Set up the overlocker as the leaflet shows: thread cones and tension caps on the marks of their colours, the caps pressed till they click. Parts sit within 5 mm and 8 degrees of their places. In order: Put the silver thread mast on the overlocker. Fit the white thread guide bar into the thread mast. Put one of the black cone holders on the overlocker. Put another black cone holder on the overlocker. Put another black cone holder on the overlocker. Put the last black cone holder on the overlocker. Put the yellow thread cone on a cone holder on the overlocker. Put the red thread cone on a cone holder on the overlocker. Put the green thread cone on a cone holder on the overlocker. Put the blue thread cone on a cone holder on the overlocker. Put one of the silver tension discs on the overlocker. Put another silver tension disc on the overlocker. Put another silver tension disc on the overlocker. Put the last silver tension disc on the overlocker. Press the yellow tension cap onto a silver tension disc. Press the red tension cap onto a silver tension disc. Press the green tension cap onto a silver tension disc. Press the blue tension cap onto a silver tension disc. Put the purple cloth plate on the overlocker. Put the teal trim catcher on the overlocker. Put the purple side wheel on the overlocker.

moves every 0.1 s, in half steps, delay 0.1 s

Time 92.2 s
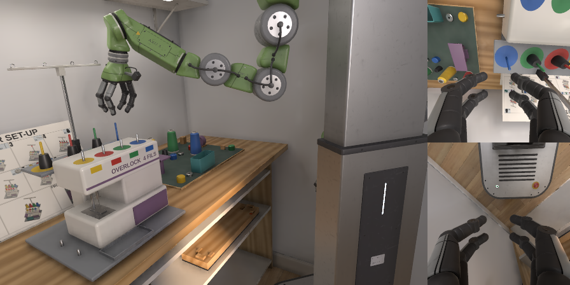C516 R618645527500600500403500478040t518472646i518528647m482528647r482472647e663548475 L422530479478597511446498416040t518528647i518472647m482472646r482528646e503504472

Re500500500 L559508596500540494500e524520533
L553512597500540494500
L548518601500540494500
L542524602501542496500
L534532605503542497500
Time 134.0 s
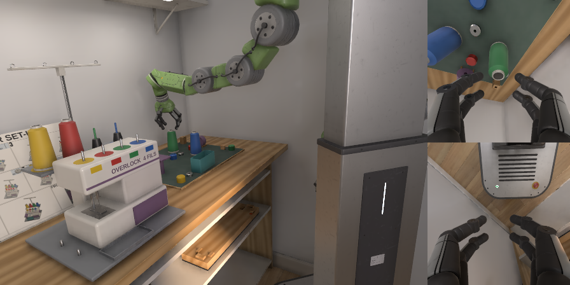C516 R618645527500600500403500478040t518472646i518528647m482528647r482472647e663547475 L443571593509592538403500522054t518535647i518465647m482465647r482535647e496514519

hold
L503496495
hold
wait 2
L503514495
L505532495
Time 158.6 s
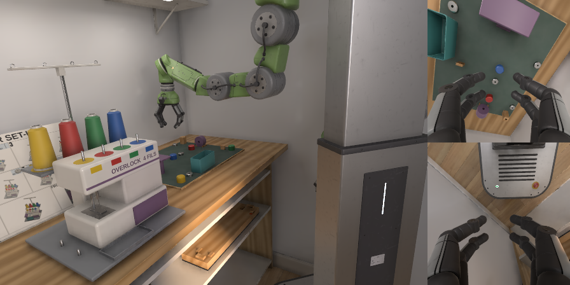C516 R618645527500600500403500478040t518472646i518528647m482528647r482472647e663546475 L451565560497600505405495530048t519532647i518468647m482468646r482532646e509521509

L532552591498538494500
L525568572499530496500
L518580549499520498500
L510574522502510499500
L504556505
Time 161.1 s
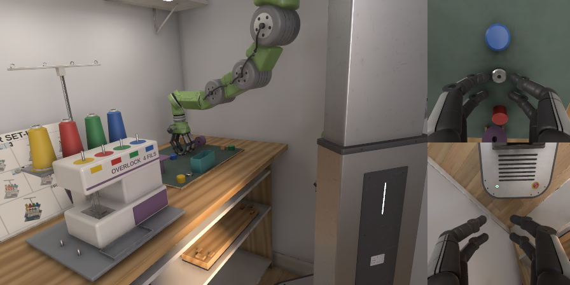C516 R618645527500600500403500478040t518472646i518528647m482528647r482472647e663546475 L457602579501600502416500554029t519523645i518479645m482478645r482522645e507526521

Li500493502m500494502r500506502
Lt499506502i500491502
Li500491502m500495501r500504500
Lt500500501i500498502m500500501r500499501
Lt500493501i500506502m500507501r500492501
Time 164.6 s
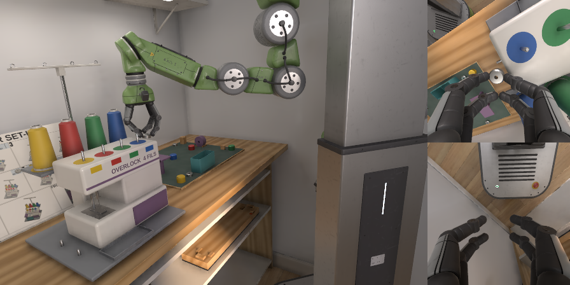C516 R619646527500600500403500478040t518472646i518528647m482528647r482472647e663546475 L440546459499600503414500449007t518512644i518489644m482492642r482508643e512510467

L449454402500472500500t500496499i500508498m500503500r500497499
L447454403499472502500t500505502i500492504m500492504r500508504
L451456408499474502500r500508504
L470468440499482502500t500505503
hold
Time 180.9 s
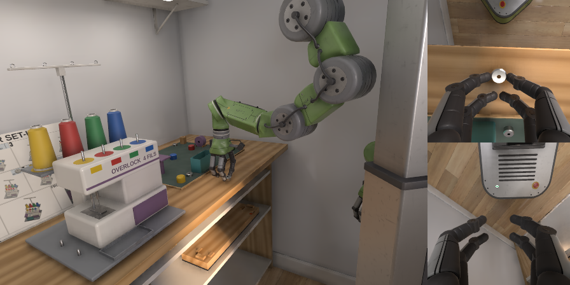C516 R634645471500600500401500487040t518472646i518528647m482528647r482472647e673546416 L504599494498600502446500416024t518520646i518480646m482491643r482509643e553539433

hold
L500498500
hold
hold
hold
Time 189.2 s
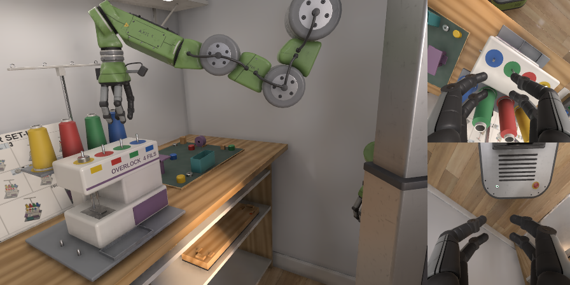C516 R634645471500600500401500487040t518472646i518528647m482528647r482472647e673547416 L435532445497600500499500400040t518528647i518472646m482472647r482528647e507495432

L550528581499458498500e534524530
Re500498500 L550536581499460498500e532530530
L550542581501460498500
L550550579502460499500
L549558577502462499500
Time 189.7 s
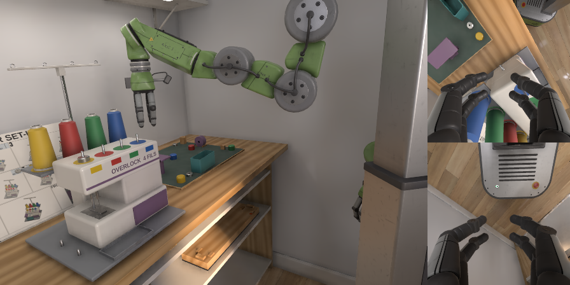C516 R634645471500600500401500487040t518472646i518528647m482528647r482472647e673546416 L447541466498600499535500407040t518528647i518472646m482472647r482528647e516502440

L551566577500462500500
L549570577500462500500
L549572576500462500500
L549572576502462499500
L548572574502462501500
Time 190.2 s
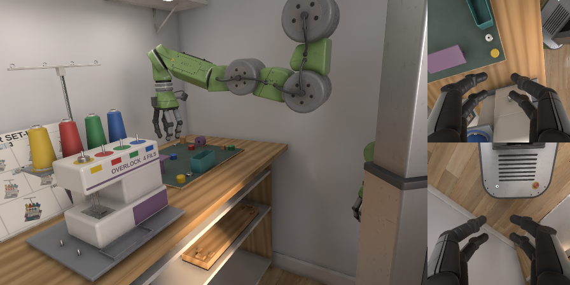C516 R634645471500600500401500487040t518472646i518528647m482528647r482472647e673546416 L461561488499600497568499427040t518528647i518472646m482472647r482528647e525511448

L548572574501462502500
L543578563501468502500
L530588546502478501500
L517586524502488501500
L507568509
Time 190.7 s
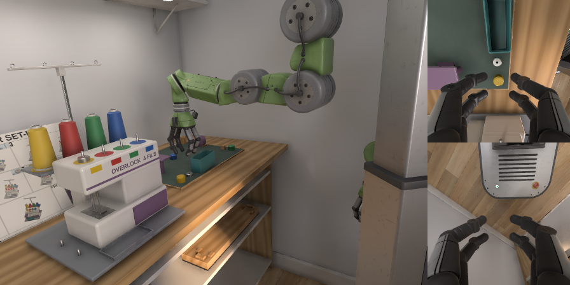C516 R634646471500600500401500487040t518472646i518528647m482528647r482472647e673546416 L470582502498600497584500445040t518528647i518472646m482472647r482528647e528519453

L502544499
L501524498502500499500
L501510498
hold
hold
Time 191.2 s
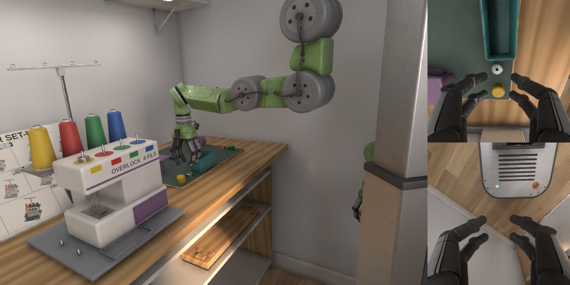C516 R634645471500600500401500487040t518472646i518528647m482528647r482472647e673546416 L470589503499600497584500446040t518528647i518472646m482472647r482528647e528522453

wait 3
L501496496
hold
L501498496
hold
hold
Re495488505 L496518499e496496501
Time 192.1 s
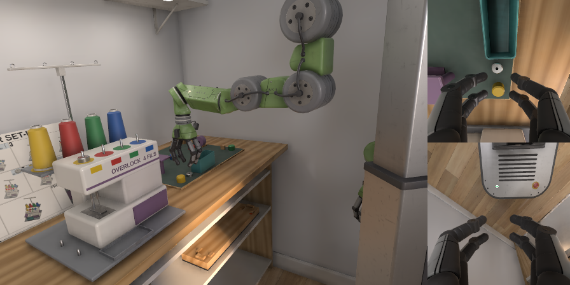C516 R634645471500600500401500487040t518472646i518528647m482528647r482472647e673546416 L470589502499600498584500446040t518528647i518472646m482472647r482528647e528522453

Re495486505 L491538498e493506504
L493552498
L497554497
L501542498
L502530499
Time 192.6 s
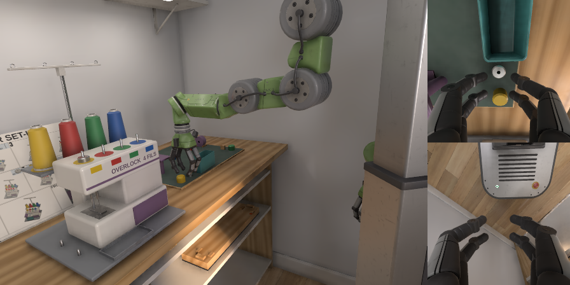C516 R634646471500600500401500487040t518472646i518528647m482528647r482472647e673545417 L468600502499600497584499446040t518528647i518472646m482472647r482528647e526525454

L504516499
hold
hold
Li500499501
hold
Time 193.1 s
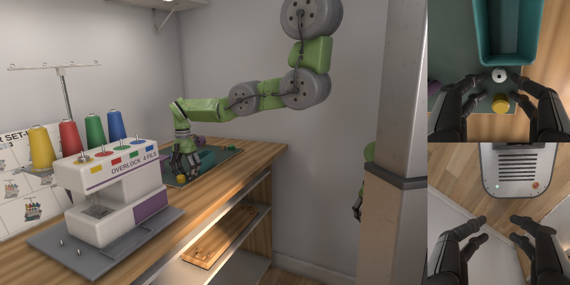C516 R634645471500600500401500487040t518472646i518528647m482528647r482472647e673545417 L468602502499600498584500446039t518528646i518473646m482472647r482528647e526526454

L502504499
L504502499
Li500498501
hold
Li500498501
hold
Lt500497500i500502501m500503500r500497500
Lt500492500i500508500m500509500r500492500
L504502501t500493500i500505500m500506500r500494500
Lt500496499i500508498m500507498r500493498
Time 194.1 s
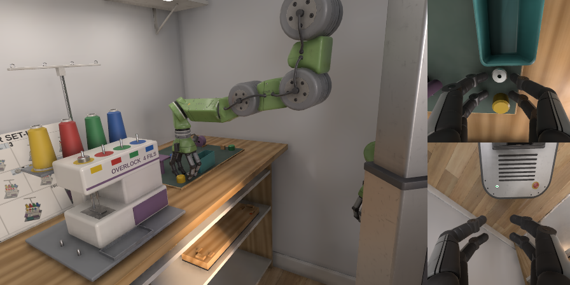C516 R634645471500600500401500487040t518472646i518528647m482528647r482472647e673545417 L468602502498600498584501446033t518523647i518474647m482477647r482523647e527526454

Lt500493497i500515496m500512496r500488496
Lt500491497i500517495m500514495r500486496
Lm500510497r500490497
Lt500491498
L503496497m500502500
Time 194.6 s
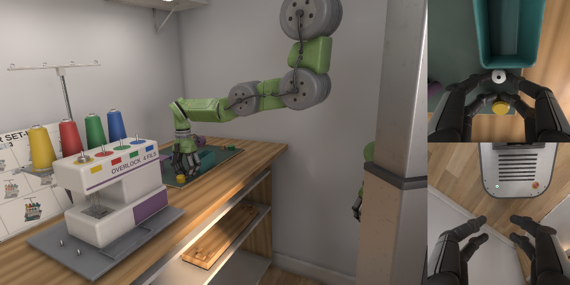C516 R634645471500600500401500487040t518472646i518528647m482528647r482472647e673545417 L468602503498600498584500446024t518519646i518480646m482492642r482509642e527526454

L501474496500502500500r500499500
L497448490500506500500i500514496
L487422475500514500500
L478410459500522500500
L472406446500530500500
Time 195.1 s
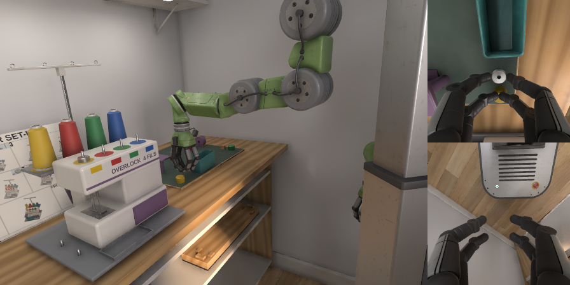C516 R634646471500600500401500487040t518472646i518528647m482528647r482472647e673545417 L467593500498600498581500442024t518520646i518480646m482493642r482508642e527523452

L468408440500532500500
L466408439499534498500
L466408439499534498500
L466408439498534499500
L466408439498534501500
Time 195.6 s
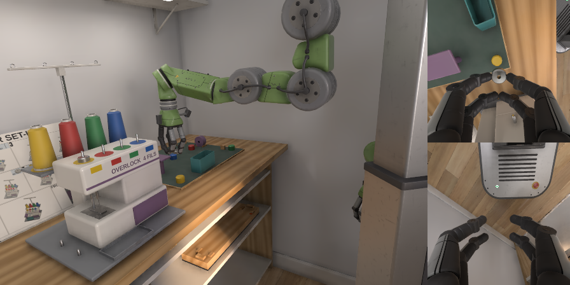C516 R634645471500600500401500487040t518472646i518528647m482528647r482472647e673545417 L458568484498600499559501420024t518520646i518480646m482493642r482508642e525513445

Re500498500 L468408438500534500500e473472485
L467410437499536498500e471472485
Re499502498 L465420435498536499500
L462428434498538501500
L464442431500538500500
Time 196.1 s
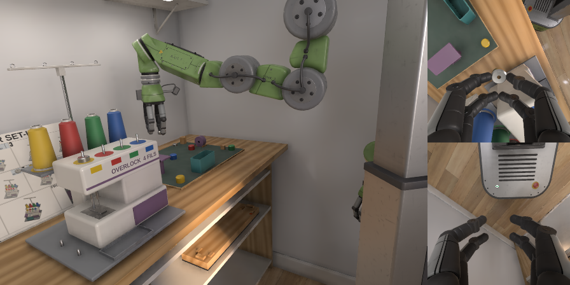C516 R634646471500600500401500487040t518472646i518528647m482528647r482472647e673545417 L449546469498600500531500405024t518520646i518480646m482493642r482508642e518505441

L464452433500538500500
L466464433498538501500
L464472433498538501500
L464480433500538500500
L464488433501538502500e472488475
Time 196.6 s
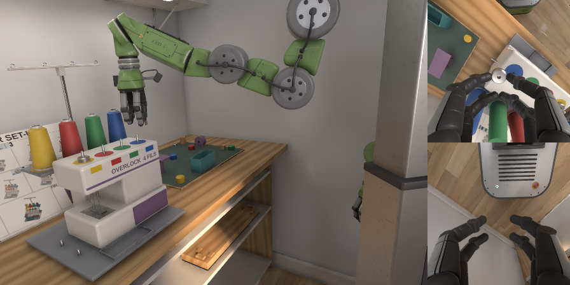C516 R634645471500600500401500487040t518472646i518528647m482528647r482472647e673545417 L440536453498600500500500400024t518520646i518480646m482493642r482508642e511500436

L466494433501538502500e476490474
L466496433499538502500
L467498435499538502500
L465498435499536502500e468498474
L468498438499534502500e471492473
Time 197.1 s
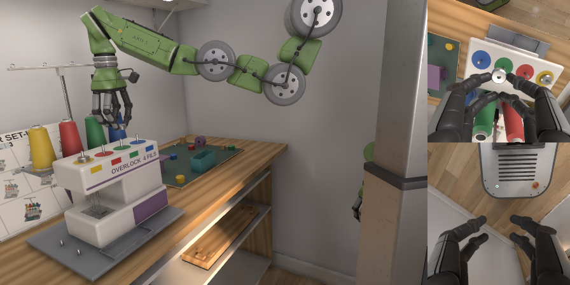C516 R634645471500600500401500487040t518472646i518528647m482528647r482472647e673545417 L429535434498600501463501407024t518520646i518480646m482493642r482508642e502498428

L471498444501532502500t500490496i500512496e474490474
L481506462501522502500e484498482
L490510480499512502500e493506491
L498510492e499512498
L502506499e500510500
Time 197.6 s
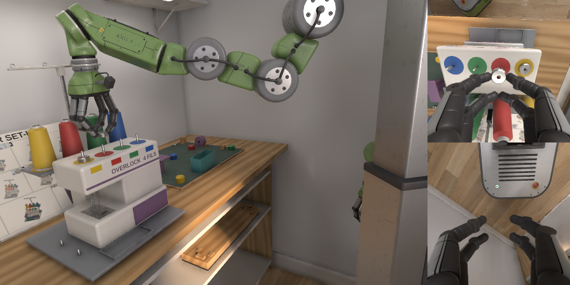C516 R634645471500600500401500487040t518472646i518528647m482528647r482472647e673545417 L423536424498600502446501416023t518519646i518480646m482493642r482508642e498497424

Re500500500 Le498508501
hold
hold
hold
hold
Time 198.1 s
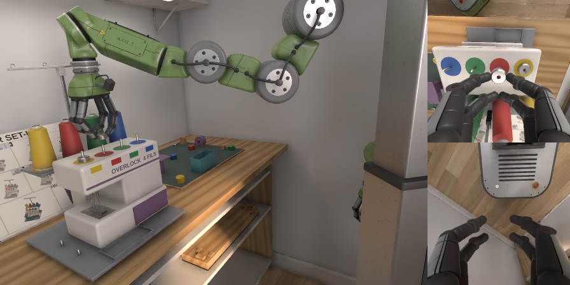C516 R634645471500600500401500487040t518472646i518528647m482528647r482472647e673545416 L423538424498600501445500416023t518519646i518480646m482493642r482508642e498499424

hold
L504498501
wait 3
L500508500
L499518498
L499522498
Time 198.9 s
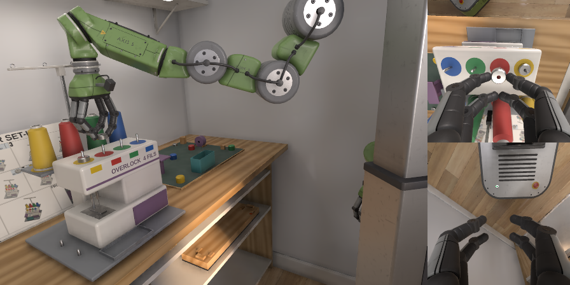C516 R634645471500600500401500487040t518472646i518528647m482528647r482472647e673545417 L423539424497600501445500416023t518519646i518480646m482493642r482508642e498500424

L502522499
L502520499
L504524499
L504528499
L502528501
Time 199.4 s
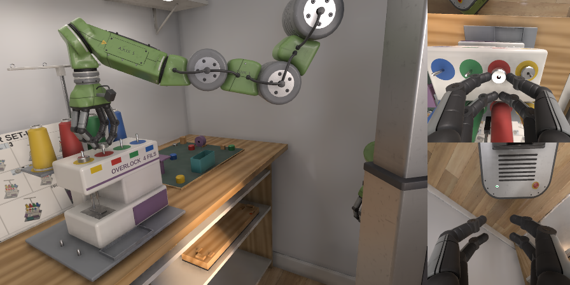C516 R634645471500600500401500487040t518472646i518528647m482528647r482472647e673545417 L423545424498600501445500416024t518519646i518480646m482493642r482508642e499505424

L502516501
hold
hold
Lt500495499i500506499
Lt500499500i500501500
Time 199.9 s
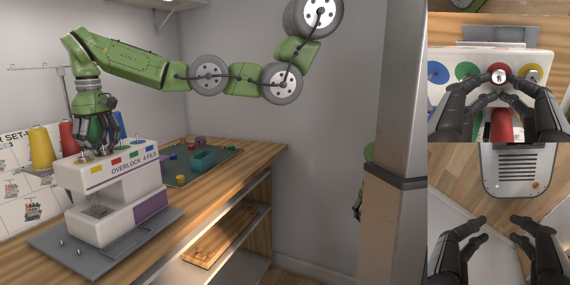C516 R634645471500600500401500487040t518472646i518528647m482528647r482472647e673545417 L423548424497600501445500416024t518520646i518480646m482493642r482508642e499506424

Lt500501500i500499500m500499500r500501500
Lt500501500i500498500m500498500r500502500
Lt500502499i500498499m500497500r500503500
Lt500503500i500497500m500496500r500504500
Lt500508500i500491500m500486502r500513502
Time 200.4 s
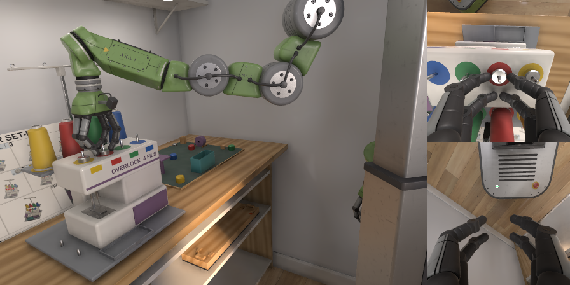C516 R634645471500600500401500487040t518472646i518528647m482528647r482472647e673545417 L423548424498600501445500416028t518522646i518478645m482490642r482511642e499506424

Lt500509500i500490501m500485503r500515503
Lt500509500i500490501m500487503r500513503
Lt500504500i500492501m500492502r500508502
Lt500498500i500493501
Lt500496501r500502501
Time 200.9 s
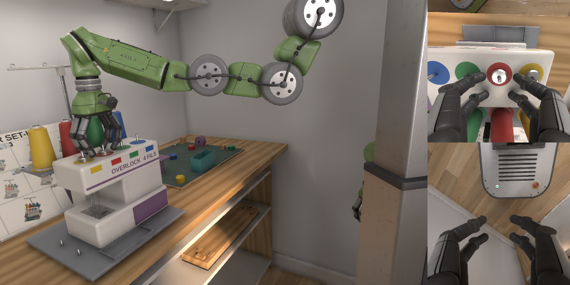C516 R634645471500600500401500487040t518472646i518528647m482528647r482472647e673545417 L423548424498600501445500416047t518532646i518469646m482474646r482526646e499506424

L505486503i500496502
L509462508
L524442524496498501500i500503500
Re502500499 L546434545492496502500i500506499e539458526
L566440562491498505500e556470534
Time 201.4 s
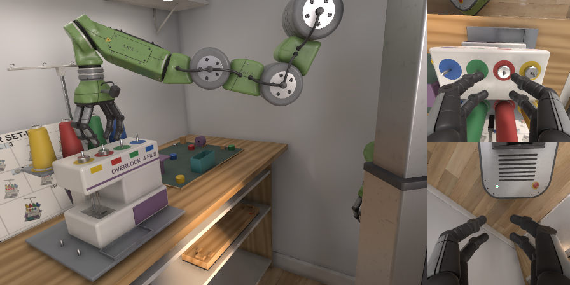C516 R634645471500600500401500487040t518472646i518528647m482528647r482472647e673545416 L427539429497600499447497416043t518528647i518469647m482473646r482528647e503500427

Re499498502 L575450572491500507500e566486535
L579478573492506509500e573512531
Re501504498 L580510569493514510500e576546526
L571528559495518512500
L554532545497518511500
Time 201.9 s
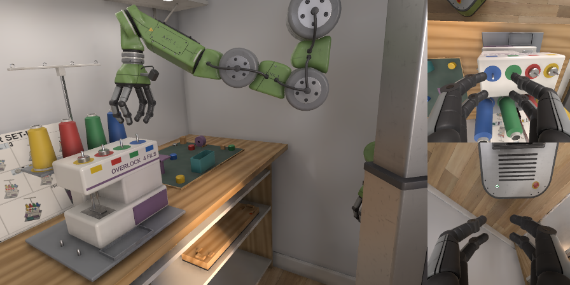C516 R634646471500600500401500487040t518472646i518528647m482528647r482472647e673545416 L445534445487599493442486420041t518528647i518471646m482473646r482528647e518503433

L537524527498512507500
L518514512
L505502503500502500500
hold
L502500499
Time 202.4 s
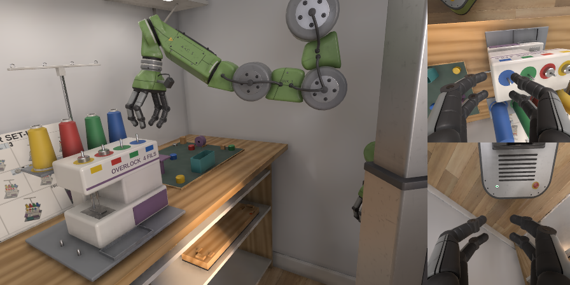C516 R634645471500600500401500487040t518472646i518528647m482528647r482472647e673545416 L450538450482598492437482424041t518528647i518471646m482473646r482528647e527513435

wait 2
B500500499
B502504493
B507511482
B512520468
B517527455
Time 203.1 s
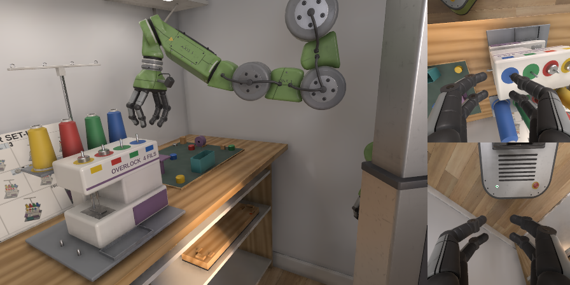C516 R634645471500600500400500491040t518472646i518528647m482528647r482472647e669545415 L450538456481598494435483426041t518528647i518471646m482473646r482528647e524513441

B522533444
B526538435
B529542427
B530544423
B532546421
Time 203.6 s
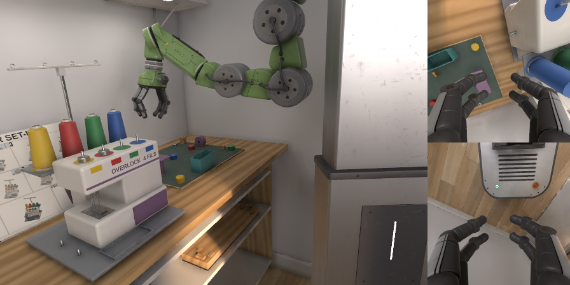C516 R626645477500600500401500513040t518472646i518528647m482528647r482472647e648545414 L443539502481598498420483443041t518528647i518471646m482473646r482528647e513513472

B531545421
B530543425
B527540430
L505496496500500500500 B524536438
B520530448
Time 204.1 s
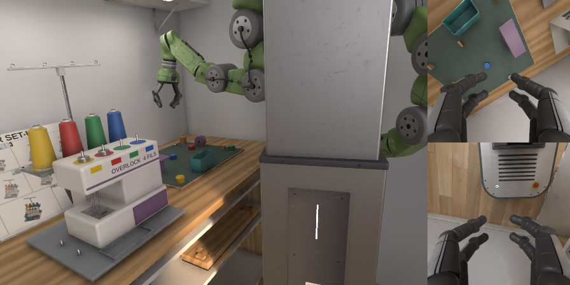C516 R620645484500600500408500539040t518472646i518528647m482528647r482472647e625545418 L451539558481598502408483466041t518528647i518471646m482473646r482528647e510512509

B515523461
B510515474
B504507487
hold
hold
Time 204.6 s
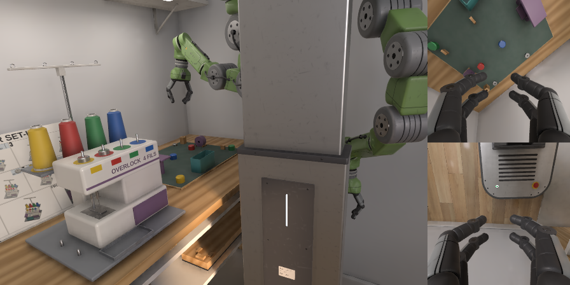C516 R619646488500600500412500548040t518472646i518528647m482528647r482472647e618545420 L458539580481598504404483476041t518528647i518471646m482473646r482528647e511512521

hold
hold
hold
hold
hold
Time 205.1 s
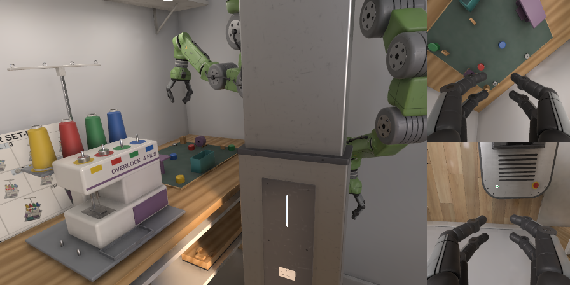C516 R619645487500600500412500548040t518472646i518528647m482528647r482472647e618545420 L458539579481598504404483476041t518528647i518471646m482473646r482528647e511512521

hold
L483516492499510498500
L460538491497520497500
L438560488494528493500
L427570485494534493500
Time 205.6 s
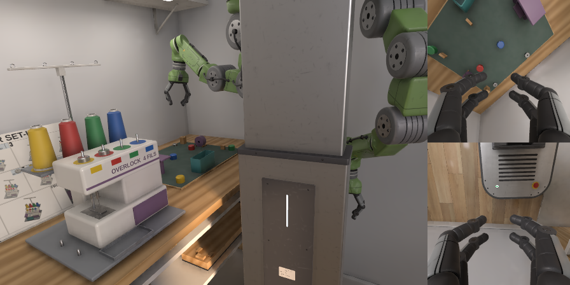C516 R619645487500600500412500548040t518472646i518528647m482528647r482472647e618545420 L453544578483599504402484485041t518528647i518471646m482473646r482528647e506517522

L420576483494538493500e454530507
Re500498500 L420576483496540493500e448530509
L420576483496540493500
L422576483496540495500
L420576483498540494500
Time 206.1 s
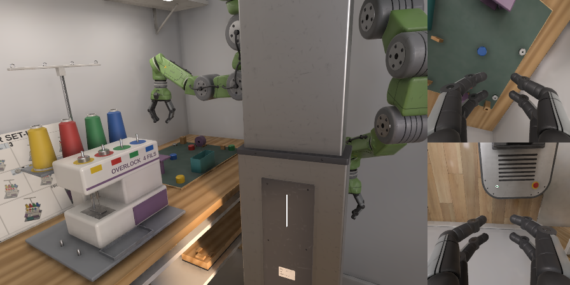C516 R619645487500600500412500548040t518472646i518528647m482528647r482472647e618545420 L435562574492600503402492516041t518528647i518472646m482473646r482528647e495523525

L422576483498538494500
L423574485500538494500
L429570485501536496500
L447558488501526498500
L469544492500516500500
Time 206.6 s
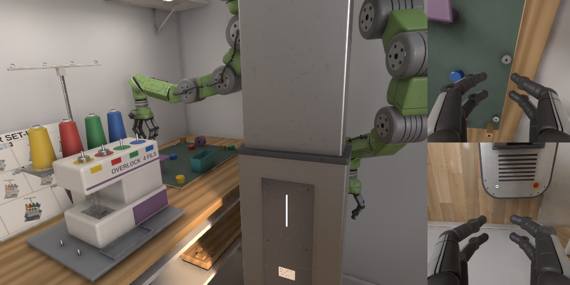C516 R619645487500600500412500548040t518472646i518528647m482528647r482472647e618545420 L413583570502600502413501550041t518528647i518472646m482473646r482528647e476523528

L486526496501508502500
L498514499
L502506499
hold
hold
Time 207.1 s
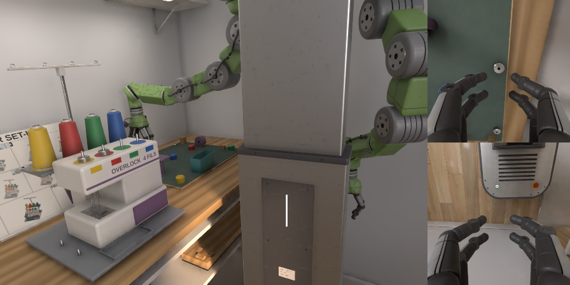C516 R619645487500600500412500548040t518472646i518528647m482528647r482472647e618545420 L410589570502600502416501554041t518528647i518472646m482473646r482528647e475523528

hold
Re502488508 L502518499501500502500e502494499
L504538501
L506552500
L504554499
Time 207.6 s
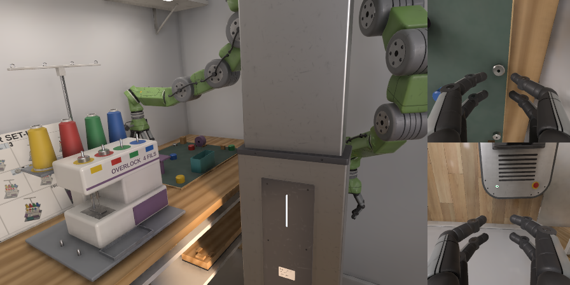C516 R619645487500600500412500548040t518472646i518528647m482528647r482472647e618543421 L411594570502600502416500554041t518528647i518472646m482473646r482528647e475522528

L500542500
L502530499
L502514499
hold
Li500501501
